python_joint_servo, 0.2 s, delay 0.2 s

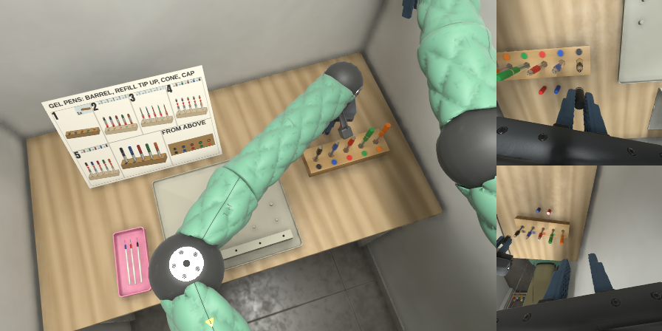R joints 108 -13 115 46 51 100 -46, 993 -385 414, -30 -8 -95, 28 -96 0, 30. L joints 92 9 -99 73 93 -81 -139, 880 -140 197, 1 0 -100, 38 92 0, 14. Torso joints 723. Base. Camera 534 220 1068, 34 -14 -93, -38 -92 0
right.servo_j([1.885, -0.226, 1.999, 0.803, 0.892, 1.753, -0.804])
right.gripper.move(0.030)
left.servo_j([1.598, 0.152, -1.726, 1.269, 1.625, -1.422, -2.423])
left.gripper.move(0.014)
torso.move(0.723)
base.move(0.000, 0.000, 0.000)

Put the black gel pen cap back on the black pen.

right.servo_j([1.885, -0.224, 1.999, 0.799, 0.892, 1.755, -0.802])
left.servo_j([1.586, 0.183, -1.725, 1.347, 1.610, -1.419, -2.374])
left.gripper.move(0.000)
